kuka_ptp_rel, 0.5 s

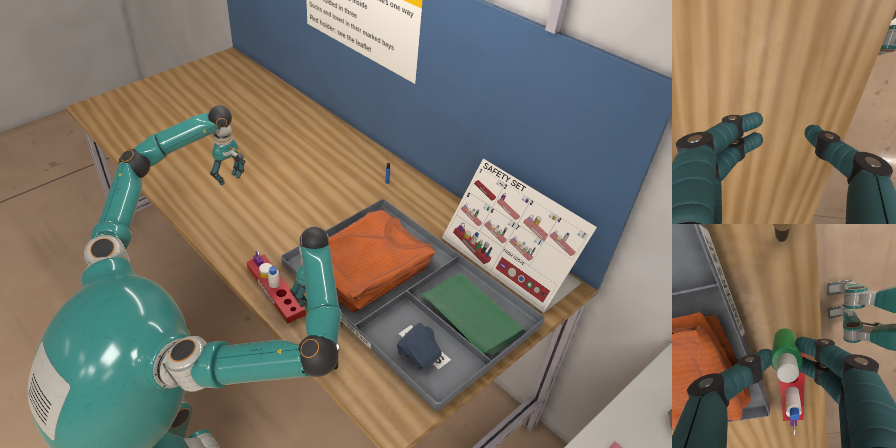R joints 130 82 -73 108 -64 96 66, 473 -211 162, 0 11 -99, -99 14 2, 20, tips 0 -18 144, 12 19 146, -12 19 146. L joints 127 78 -72 72 -80 109 -149, 580 364 180, 0 1 -100, -99 -11 0, 42, tips 0 30 146, 12 -29 147, -12 -29 147. Torso joints 337. Base. Camera -203 -1139 1488, 47 57 -68, 77 -64 -1

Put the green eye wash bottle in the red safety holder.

R: PTP_REL {A1 -1.58, A2 -12.28, A3 0.27, A4 -1.01, A5 -2.50, A6 -7.23, A7 9.73}
R: GRIP(5.6)
L: GRIP(41.7)
